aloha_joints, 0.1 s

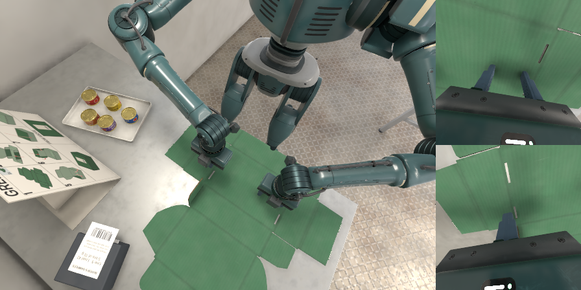R joints 75 20 -101 91 -105 74 -100, 436 -44 55, 1 1 -100, 10 99 1, 0. L joints 66 40 -95 96 68 -72 54, 433 175 15, 1 0 -100, 10 99 0, 56. Torso joints 450. Base. Camera 646 51 670, -41 -15 -90, -47 88 6
[1.144, 0.696, -1.653, 1.675, 1.191, -1.260, 0.950, 0.51, 1.314, 0.349, -1.760, 1.582, -1.832, 1.293, -1.745, 0.00, 0.450, 0.000, 0.000, 0.000]

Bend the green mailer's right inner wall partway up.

[1.125, 0.682, -1.664, 1.645, 1.176, -1.235, 0.945, 0.51, 1.315, 0.500, -1.780, 1.713, -1.851, 1.276, -1.759, 0.00, 0.449, 0.000, 0.000, 0.000]
